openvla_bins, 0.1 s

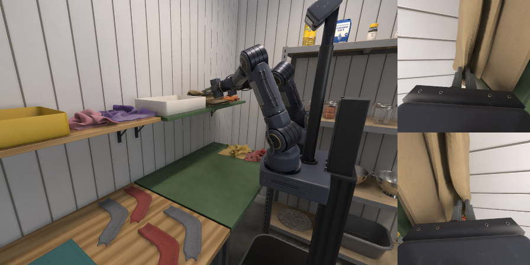R 147 -298 1363, -79 12 61, -23 -97 -9, 7. L 36 -256 1211, -78 13 61, 23 97 9, 7. Base. Camera 585, 1 -96 -27

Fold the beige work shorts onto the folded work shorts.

133 134 126 127 128 127 9 133 134 126 128 128 128 13 128 128 128
